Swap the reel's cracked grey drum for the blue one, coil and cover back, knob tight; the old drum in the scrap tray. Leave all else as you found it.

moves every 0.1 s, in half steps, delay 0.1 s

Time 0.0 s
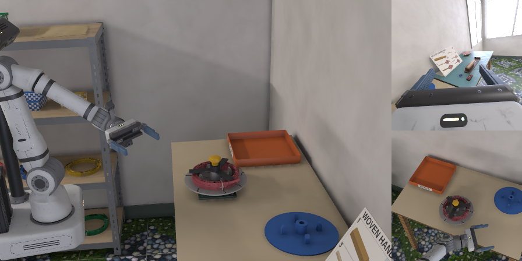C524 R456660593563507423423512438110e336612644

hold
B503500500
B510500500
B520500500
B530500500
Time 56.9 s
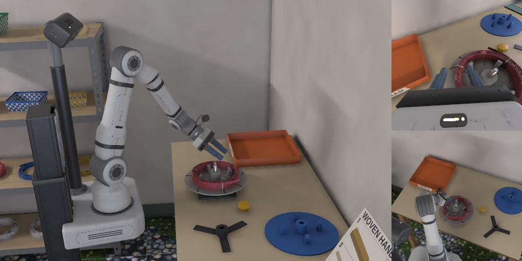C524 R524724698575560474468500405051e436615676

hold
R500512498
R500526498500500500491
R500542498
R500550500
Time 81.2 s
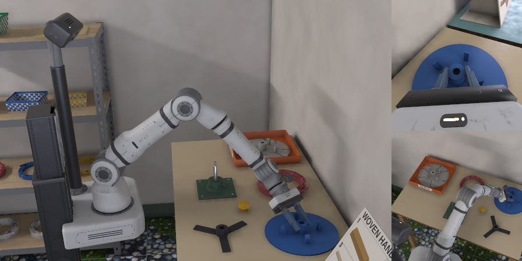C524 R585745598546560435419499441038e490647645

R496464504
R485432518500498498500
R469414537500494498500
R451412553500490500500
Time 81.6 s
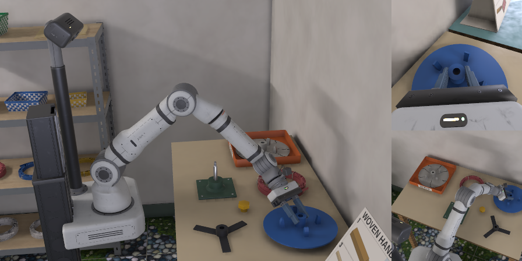C524 R583737600547560436420500441038e486643646

R440422566500488500500
R434436574500488500500
R432444580500488500500
R428450580500488500500
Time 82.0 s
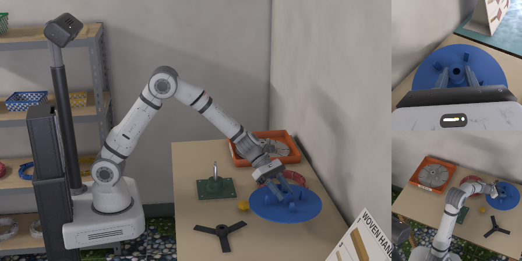C524 R571722614552560440425500434038e471628652

R426454582500488500500
R424460584500488500500
R424464586500486500500
R424468586500486500500
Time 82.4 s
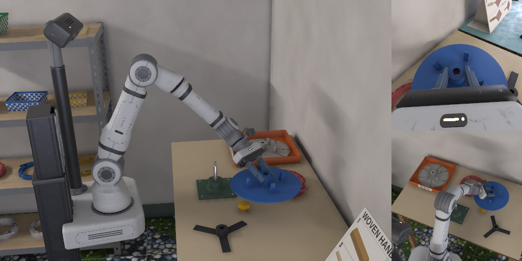C524 R556713631558560445431500428038e453619658

R422470586500488500500
R422476588500488500500
R422480588500488500500
R422484588500488500500
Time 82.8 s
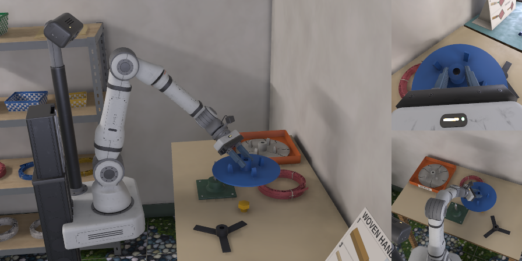C524 R541707649563560450438500422038e436613661

R422486588500486502500
R422494588500486502500
R422502586500488500500
R432518578500492500500
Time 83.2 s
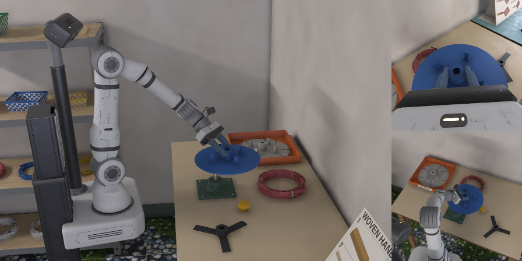C524 R525705667566560456445499416038e423611660

R446530562500494500500
R469534535
R488524514
R500512502
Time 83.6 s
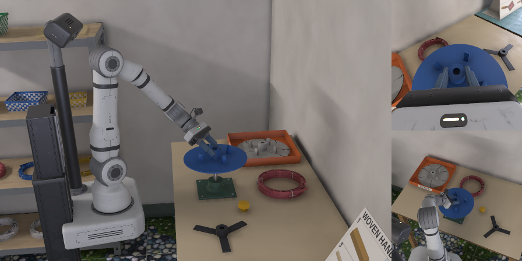C524 R516711677568560458448500415038e421611661

hold
hold
hold
R498508502
R496518502
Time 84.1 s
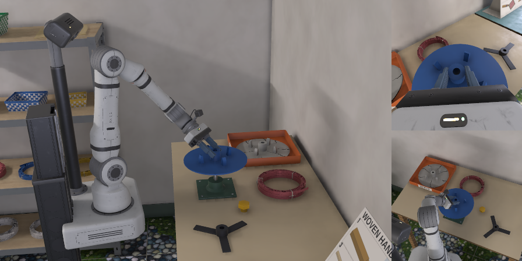C524 R516712677568560458448500415038e422611662

R498528502
R500530500
R500532500
R498534500
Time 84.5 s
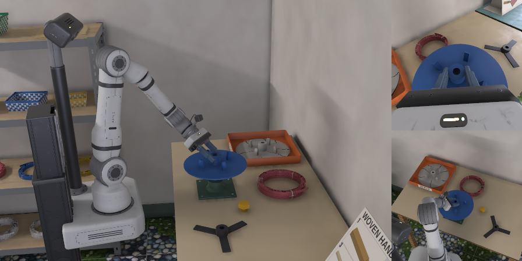C524 R516718677568560458448500415038e426611665

R498542500
R498550500
R500554500
R498552500
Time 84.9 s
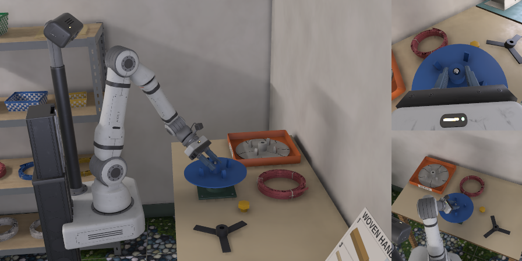C524 R515727677568560458448500415038e433613670

R498538500
R498520500
R500506500
hold
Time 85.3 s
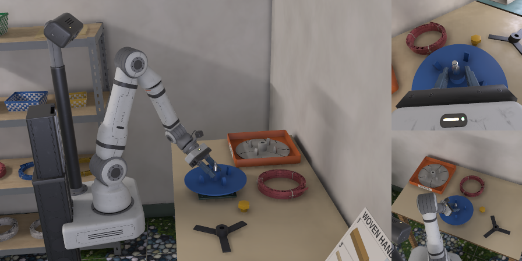C524 R515734677568560458448499414038e440616676

hold
R500498500
hold
hold
hold
R500500500500500500516
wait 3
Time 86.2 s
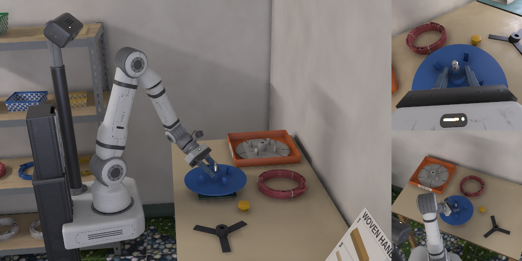C524 R515734677568560458448499415040e440616676

hold
hold
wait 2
R500484500
R500464500
